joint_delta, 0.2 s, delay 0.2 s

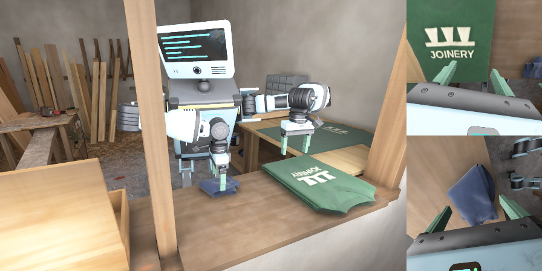R joints 131 13 -100 102 -82 80 -5, 442 5 51, -1 0 -100, -100 -4 1, 110. L joints 140 63 -95 116 103 -98 53, 446 310 148, 0 1 -100, -1 -100 -1, 78. Torso joints 351. Base. Camera 1113 -136 477, -93 12 -34, 14 99 -3

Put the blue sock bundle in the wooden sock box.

R468499478500463472504482 B500500500
